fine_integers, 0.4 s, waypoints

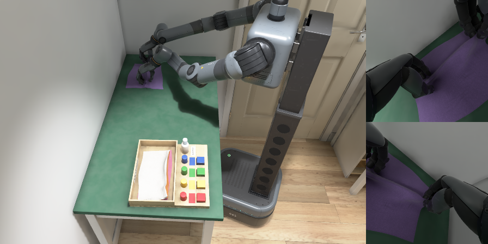R 762 -165 38, -1 0 -100, 92 38 -1, 0, tips 17 46 121, 25 58 124, 6 57 124, -13 53 121. L 688 -16 20, 1 1 -100, -91 -40 -2, 27, tips 16 -25 123, 25 -69 125, 6 -68 124, -15 -69 121. Base. Camera -38 1127 1051, 27 -64 -72, -92 -40 0
76162,-16532,3771,-17419,-26081,49,0,1701,4610,12058,2452,5826,12436,560,5697,12425,-1308,5284,12116,68776,-1639,1956,-26173,17062,-59,2710,1643,-2501,12314,2550,-6873,12463,560,-6850,12416,-1458,-6923,12067,0,0,0

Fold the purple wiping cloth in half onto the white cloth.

76161,-16541,3770,-17421,-26079,46,0,2109,7033,10743,2307,4021,11665,560,4706,11928,-1317,5276,12117,68732,-1638,1553,-26175,17064,-61,2770,1641,-2473,12318,2559,-6864,12466,560,-6858,12397,-1484,-6914,12071,-3,0,-4
